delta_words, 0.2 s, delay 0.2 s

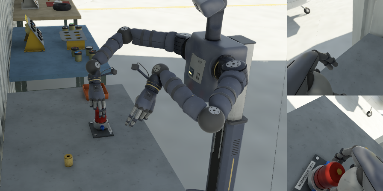R -180 858 1658, 0 100 1, 28 1 -96, 63, tips 15 7 125, 24 86 126, 6 86 125, -10 41 64, -22 40 58. L -24 722 1341, -45 89 5, 12 0 99, 64, tips 15 -7 125, 24 -87 126, 6 -86 125, -10 -40 66, -21 -39 60. Base. Camera 962, 2 42 91, 100 -4 0

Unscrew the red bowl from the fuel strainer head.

R right 2 up 1 near 1 tipnear 1 cw 27 close 1i500500500m500500500r500499502l500499502 L right 0 open 1t500500500i500500500m500500501r500500500l500500500
